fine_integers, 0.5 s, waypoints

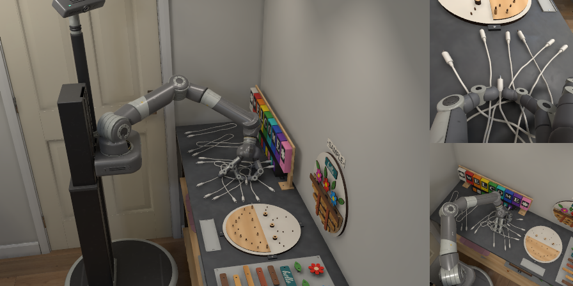R 643 -88 860, -20 -57 -80, -97 21 10, 4, tips 0 -17 159, 30 125 157, 0 11 161, -30 123 159. Base. Camera 215 -1890 2144, 13 85 -50, 99 -16 -1
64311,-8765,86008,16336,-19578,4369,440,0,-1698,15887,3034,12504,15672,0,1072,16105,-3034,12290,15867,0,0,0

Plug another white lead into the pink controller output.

64224,-8735,87313,16322,-19570,4324,0,0,-1210,15555,3034,11960,16097,0,241,15673,-3034,12050,16088,-5,0,1
